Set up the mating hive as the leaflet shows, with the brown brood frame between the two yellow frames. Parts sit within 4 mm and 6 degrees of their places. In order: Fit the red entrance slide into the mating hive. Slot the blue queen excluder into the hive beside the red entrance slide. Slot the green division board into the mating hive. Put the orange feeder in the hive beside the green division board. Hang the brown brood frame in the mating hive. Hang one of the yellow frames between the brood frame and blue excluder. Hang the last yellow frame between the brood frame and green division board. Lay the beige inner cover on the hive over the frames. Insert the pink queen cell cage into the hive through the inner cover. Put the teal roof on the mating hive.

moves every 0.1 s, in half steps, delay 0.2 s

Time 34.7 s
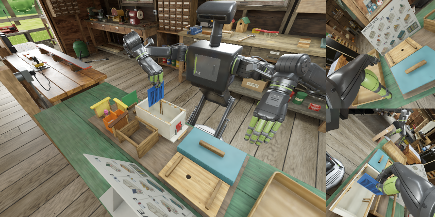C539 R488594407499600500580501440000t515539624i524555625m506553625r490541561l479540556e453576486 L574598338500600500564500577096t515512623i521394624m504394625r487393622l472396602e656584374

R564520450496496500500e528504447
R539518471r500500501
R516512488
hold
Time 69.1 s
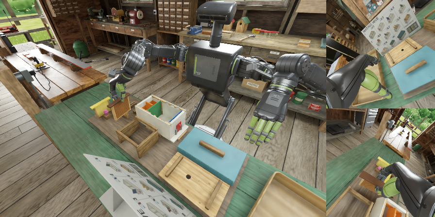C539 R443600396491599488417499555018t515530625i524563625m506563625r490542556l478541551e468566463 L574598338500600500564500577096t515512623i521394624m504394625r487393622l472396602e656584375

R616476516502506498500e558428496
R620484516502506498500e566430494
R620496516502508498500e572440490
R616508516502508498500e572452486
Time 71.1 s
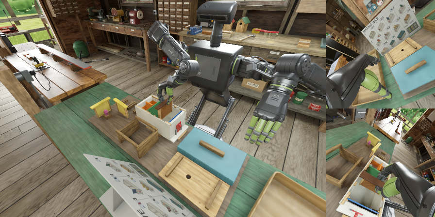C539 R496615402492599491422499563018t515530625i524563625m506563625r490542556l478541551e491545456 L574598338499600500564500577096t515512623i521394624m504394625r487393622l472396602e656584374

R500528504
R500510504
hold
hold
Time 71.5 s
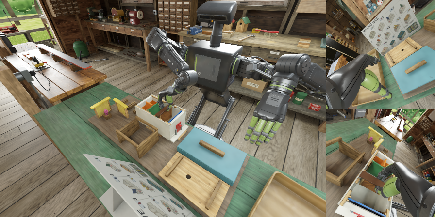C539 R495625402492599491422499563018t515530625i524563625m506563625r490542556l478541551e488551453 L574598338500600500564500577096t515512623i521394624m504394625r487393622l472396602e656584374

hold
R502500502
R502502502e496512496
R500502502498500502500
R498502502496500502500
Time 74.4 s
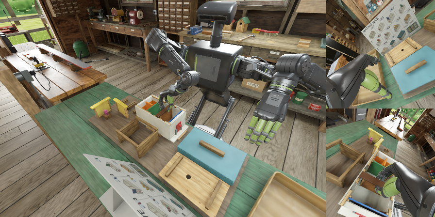C539 R496626401487598485423500564018t515530625i524563626m506563625r490542556l478541551e488552453 L574598338500600500564500577096t515512623i521394624m504394625r487393622l472396602e656584374

R502500504
R502502504500500498500
R500504504502500498500
R498502502502500498500
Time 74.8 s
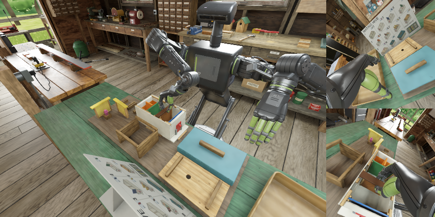C539 R496627402487598486423499564018t516530625i524563625m506563625r490542556l478541551e488552453 L574598338500600500564500577096t515512623i521394624m504394625r487393622l472396602e656584374

hold
hold
R500496504
hold
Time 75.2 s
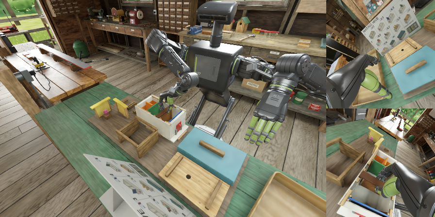C539 R496628401488598487423499564018t516530625i524563625m506563625r490542556l478541551e488553453 L574598338500600500564500577096t515512623i521394624m504394625r487393622l472396602e656584374

R500502504
R500508502t500508498i499496499m500496499
R500506502t500503500i500499500m500499500
Rt500499500i500501500m500501500
R500498504t500497500i500503500m500503500
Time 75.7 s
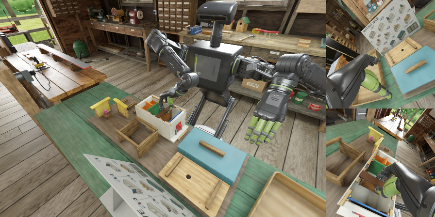C539 R496628402488598487423499564018t516530625i524563625m506563625r490542556l478541551e488553452 L574598338499600500564500577096t515512623i521394624m504394625r487393622l472396602e656584374

Rt500496500i500504500m500504500
hold
Rr500500503l500500502
Rr500499504l500499503
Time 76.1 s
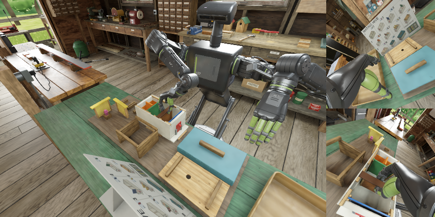C539 R496629402488598487423499564024t516527625i524566626m507566626r490542556l478541551e488553452 L574598338499600500564500577096t515512623i521394624m504394625r487393622l472396602e656584374

Rr500497504l501498506
Rt500500499r500499505l500499504
R498494504r500499504l500500503
R492478506r500501503l500500502
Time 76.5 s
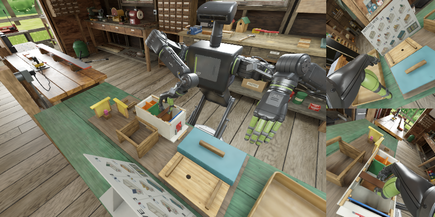C539 R496629402488598487423499564027t515525625i524568626m507568626r490541560l478540554e488553452 L574598338499600500564500577096t515512623i521394624m504394625r487393622l472396602e656584374

R478460509t499497500i500504500m500504499r500500502
R445458520r500500502l500500501
R415466531l501500501
R395474537502500500500t500499500e450484559
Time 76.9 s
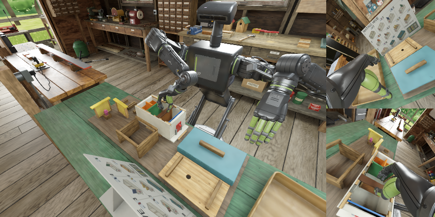C539 R494624402488598487423499564029t515525624i524569626m507568626r490541564l478540558e486551455 L574598338499600500564500577096t515512623i521394624m504394625r487393622l472396602e656584374

R389480537e452490559
R387486539l500499501e452498561
R387490539502498500500e454504561
R387494539e458508557
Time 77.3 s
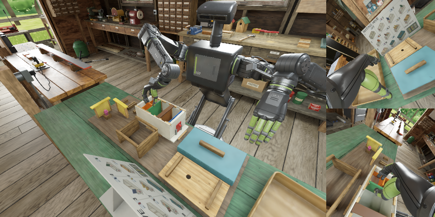C539 R473619409488599488423499564034t515523624i524572626m507571625r490540566l479540559e476548467 L574598338499600500564501576096t515512623i521394624m504394625r487393622l472396602e656584374

R389496539500500500500e462512551
R387502539500500500500e467516547
R385506539e467524543
R387510539500500500500e463540541
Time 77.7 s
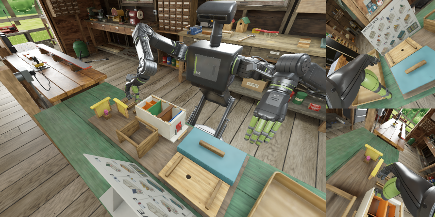C539 R448618417489599489422499563034t515523624i524572626m507571625r490540566l479539560e466550480 L574598338499600500564500577096t515512623i521394624m504394625r487393622l472396602e656584375

R389514537e465544535
R389518537e467550531
R389520537500498502500e473546523
R395524537e475552517
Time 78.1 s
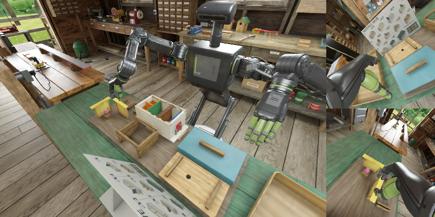C539 R423620425490599490422499563034t515523624i524572626m507571625r490540566l479539560e458557489 L574598338500600500564500577096t515512623i521394624m504394625r487393622l472396602e656584375

R403524533500500500500e484544508
R429526524
R458522513
R482510505
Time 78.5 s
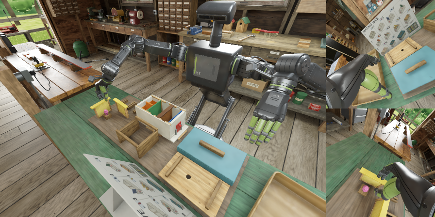C539 R400625433491599490422499562034t515523624i524572626m507571625r490540566l479539560e453567493 L574598338500600500564500577096t515512623i521394624m504394625r487393622l472396602e656584375

R496500502
hold
hold
hold
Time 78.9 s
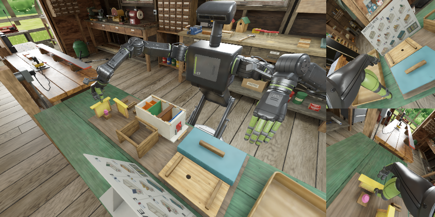C539 R394629435490599491422498562034t515523624i524572626m507571625r490540566l479539560e453570492 L574598338500600500564500577096t515512623i521394624m504394625r487393622l472396602e656584375

hold
hold
R504500500
hold
hold
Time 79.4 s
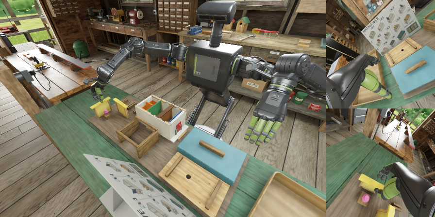C539 R394629434490599490422498562034t515523624i524572626m507571625r490540566l479539560e453570492 L574598338500600500564500577096t515512623i521394624m504394625r487393622l472396602e656584375

hold
R498506506500498500500
R498516508
R498524508
R500522504
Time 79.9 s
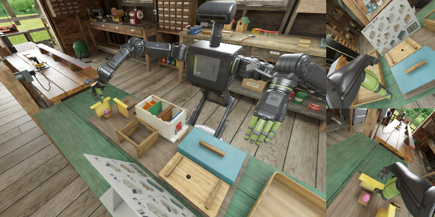C539 R394629434490599490421498562034t515523624i524572626m507571625r490540566l479539560e452570492 L574598338500600500564500577096t515512623i521394624m504394625r487393622l472396602e656584375

R500512502
hold
hold
Rt500504500i500494499m500496500
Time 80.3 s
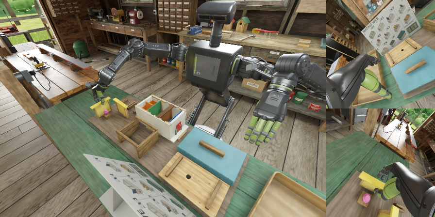C539 R394634435490599490421498562034t515523624i524572626m507571625r490540566l479539560e452572493 L574598338500600500564500577096t515512623i521394624m504394625r487393622l472396602e656584375

hold
Rt500504500i500495500m500496500
Rt500504500i500496500m500496500
Ri500496500m500496500
Rt500503500i500496500m500495500
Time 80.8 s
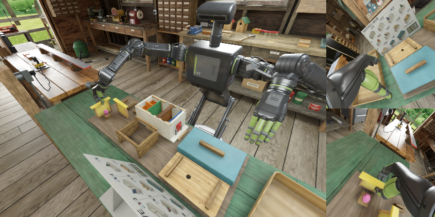C539 R394634435490599490421498562026t515526624i524566625m507568625r490540566l479539560e452572493 L574598338500600500564500577096t515512623i521394624m504394625r487393622l472396602e656584375

Rt500499500i500501500m500495500
Rm500498500
Rt500505499i499498499r500500499l500501499
Rt500507499r500500497l501501498
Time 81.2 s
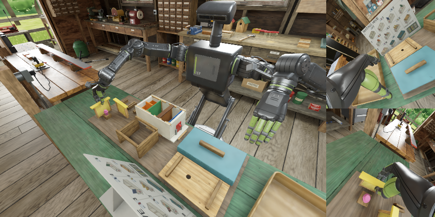C539 R394634435490599490421498562020t515528624i524563625m507563625r490540566l479539560e452572493 L574598338500600500564500577096t515512623i521394624m504394625r487393622l472396602e656584375

R502496502l501500497
R502476502t500504499i500498500r500500497l500500497
R500456502m499498499r500501498
R500446502r500501498l500501499
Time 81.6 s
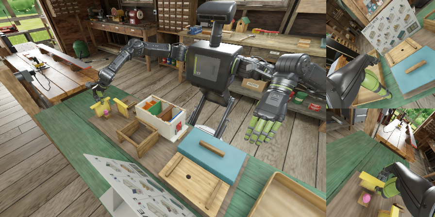C539 R394634435490599490421498562019t515529624i523563625m507563626r490540564l479539558e452572493 L574598338500600500564500577096t515512623i521394624m504394625r487393622l472396602e656584375

R502448502
R502466502
hold
hold
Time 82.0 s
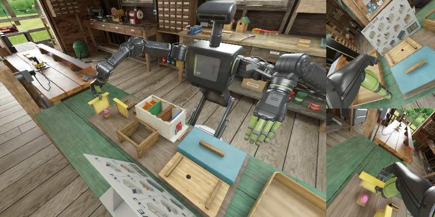C539 R394624435490599490421498562019t515529624i524563625m506563625r490541561l479540555e453569493 L574598338500600500564500577096t515512623i521394624m504394625r487393622l472396602e656584375

hold
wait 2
R500498504
hold
hold
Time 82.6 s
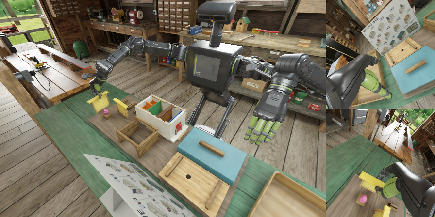C539 R394623435490599490421498562019t515529624i524563625m506563625r490541561l479540555e453568493 L574598338500600500564500577096t515512623i521394624m504394625r487393622l472396602e656584375

hold
R502476502e506486500
R506452500500496500500t500503499e508476502
R524422493498480500500e507464518
R544408485500464500500e509458536
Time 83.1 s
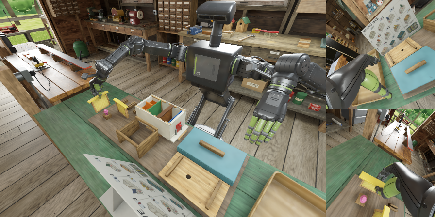C539 R394621435490599490421498562019t515529624i524563625m506563625r490541561l479540555e453567494 L574598338500600500564500577096t515512623i521394624m504394625r487393622l472396602e656584375

R569420478500444500500t500503500e506464552
R585448471500430500500e504476560
R593472469498422500500r500500501e500492560
R595486467498422500500e498500554
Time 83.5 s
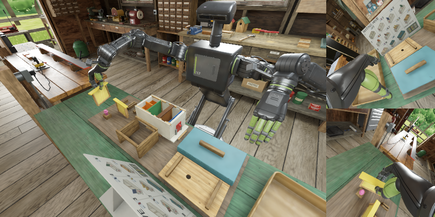C539 R403605432493599488408498539019t515528624i524563625m506563625r490541561l479540555e455559501 L574598338499600500564501576096t515512623i521394624m504394625r487393622l472396602e656584375

R593492467500422498500
R593492465500420498500
R595492465498420498500
R595492465498422498500e498508514
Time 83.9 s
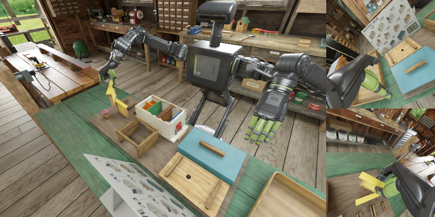C539 R423601424501599487402498483019t515528625i524563625m506563625r490541562l479540556e455558512 L574598338499600500564500577096t515512623i521394624m504394625r487393622l472396602e656584374

R593492467498422498500
R595490465498422498500
R593492465500422498500
R593492465500422498500
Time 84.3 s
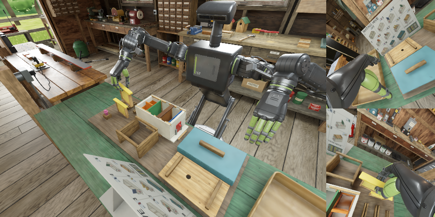C539 R444599416509599490428499430019t515528625i524563625m506563625r490541562l479540556e454561515 L574598338500600500564500577096t515512623i521394624m504394625r487393622l472396602e656584374

R595492467500422498500e497508458
R595492467500422498500e500506446
R597492467500422498500e500512432
R597492467500422498500e504514422
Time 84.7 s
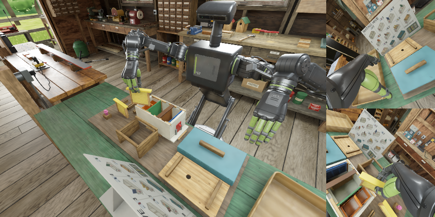C539 R465598409513599497479500402019t515528625i524563625m506563625r490541562l479540556e453563509 L574598338500600500564500577096t515512623i521394624m504394625r487393622l472396602e656584374

R595494467500422498500e513512412
R595496467500422498500e521514405
R595506469500422498500e527522401
R587522473500428498500e531528407
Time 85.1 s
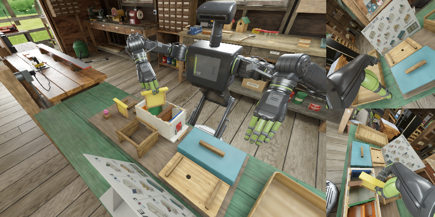C539 R486597401513599506537501407019t515528625i524563625m506563625r490541562l479540556e454565492 L574598338500600500564500577096t515512623i521394624m504394625r487393622l472396602e656584374

R552552486498456498500e516534444
R516580498e494542488
R498592506e486546504
R496588504e490540502
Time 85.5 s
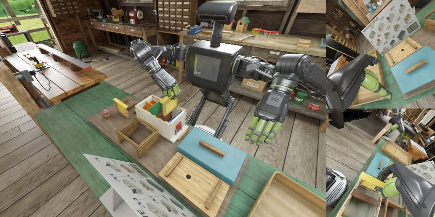C539 R503600395510599513575501434019t515528625i524563625m506563625r490541562l479540556e460570474 L574598337499600500564500577096t515512623i521394624m504394625r487393622l472396602e656584375

R498574502e494536498
R500554502
R502528502 L502498502
hold
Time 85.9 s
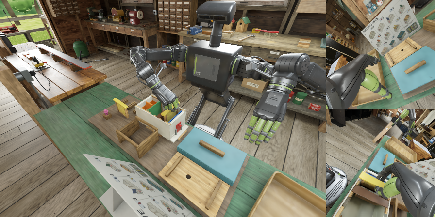C539 R503622395510599512576500435019t515528625i524563625m506563625r490541562l479540556e457579475 L574598338500600500564500576096t515512623i521394624m504394625r487393622l472396602e656584374

hold
hold
hold
hold
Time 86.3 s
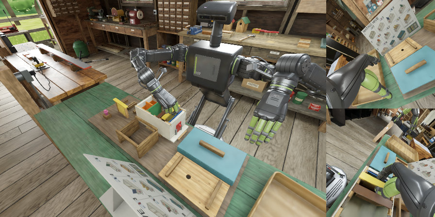C539 R503625395510599512576500435019t515528625i524563625m506563625r490541562l479540556e457581475 L574598338499600500564500577096t515512623i521394624m504394625r487393622l472396602e656584375

R498496504m501499500
hold
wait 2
R500502500500502504500
R500506496498506506500
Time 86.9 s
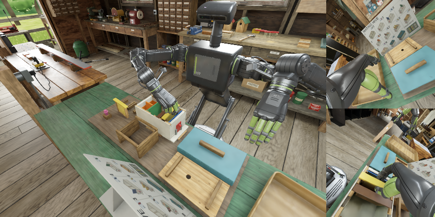C539 R503625395510599512576500435020t515528625i524563625m507563626r490541562l479540556e457581475 L574598338500600500564500577096t515512623i521394624m504394625r487393622l472396602e656584374

hold
R500500502
hold
hold
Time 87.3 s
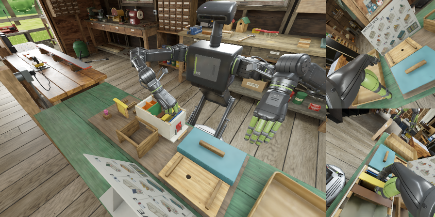C539 R503626395508599511574502433020t515528625i524563625m507563626r490541562l479540556e457581475 L574598338499600500564500577096t515512623i521394624m504394625r487393622l472396602e656584374

hold
R500498504500500498500
hold
R500500502502502498500
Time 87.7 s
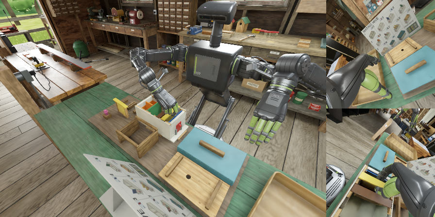C539 R503626395508599511574501433020t515528625i524563625m507563626r490541562l479540556e457581475 L574598338500600500564500577096t515512623i521394624m504394625r487393622l472396602e656584374

R500502502
R500502502500500500500
R498500502
R500502502498500502500
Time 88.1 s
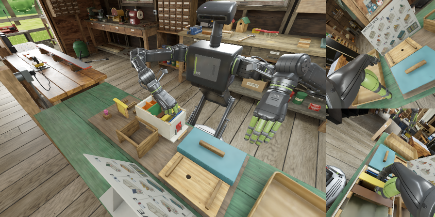C539 R503627395509599512574501433020t515528625i524563625m507563626r490541562l479540556e457581475 L574598338500600500564500577096t515512623i521394624m504394625r487393622l472396602e656584374

R500502504496500502500t501503499m499499499
R500502504
hold
R500498502
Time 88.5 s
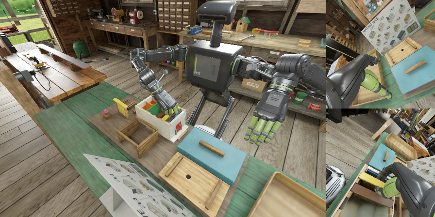C539 R503628395508599510574501433019t515528624i524563625m506563625r490541562l479540556e456582475 L574598338499600500564500577096t515512623i521394624m504394625r487393622l472396602e656584375

hold
hold
R500500502
R500504502t501502500i500499500
Rt500501500
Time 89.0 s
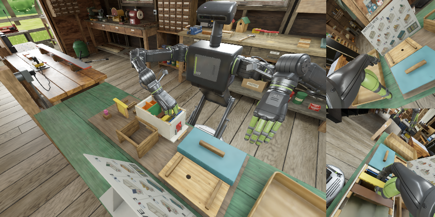C539 R503628394508599510574501433020t515528624i524563625m506563625r490541562l479540556e456582475 L574598338499600500564500577096t515512623i521394624m504394625r487393622l472396602e656584375

Rt500499500i500501500m500502500
Rt500497500i500504500m500504501
Rm500504501
Rm500504501
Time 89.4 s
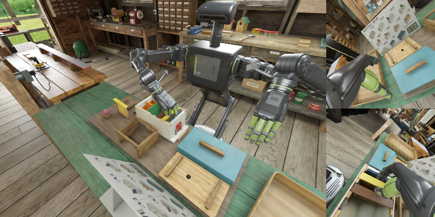C539 R503628394508599510574500433021t515527625i524563625m506563624r490541562l479540556e456582475 L574598338499600500564500577096t515512623i521394624m504394625r487393622l472396602e656584374

hold
Rm500505501
R498498504t500498500m500506501
R490480508500506502500m500506502
R478462515500514502500t500493500i500504500m500511502r500500501l500500501
R445456530498532502500t500494500i500505500m500506500r500500502l500500502e480466559
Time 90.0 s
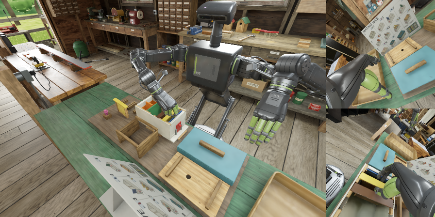C539 R502628395508599510574501432024t515527624i524566625m506566624r490541562l479540556e456582475 L574598338499600500564500577096t515512623i521394624m504394625r487393622l472396602e656584374

R415462545498552504500t500498500m500501499l500499503
R394470557498564504500r500500502
R388480559498566504500t500501500
R386488557498568506500r500500502e491482602
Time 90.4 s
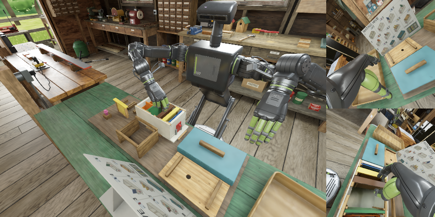C539 R489620401508599506551501414036t515521624i524571625m506572625r490541564l478540558e452576488 L574598338499600500564500576096t515512623i521394624m504394625r487393622l472396602e656584374

R390496555498568506500r500499501l500500501e499482590
R390502557500568506500
R390510557502568506500
R388516557502568506500
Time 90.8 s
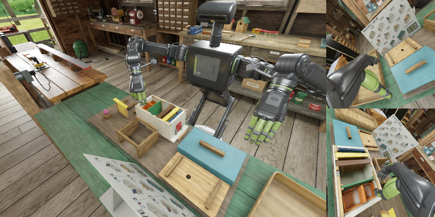C539 R464618413506600500502500400035t515522624i524571625m506572625r490540566l478539559e450572510 L574598338500600500564500577096t515512623i521394624m504394625r487393622l472396602e656584375

R390522557502566506500
R394528555502564508500
R402530549504560506500e503504522
R429530536504544504500
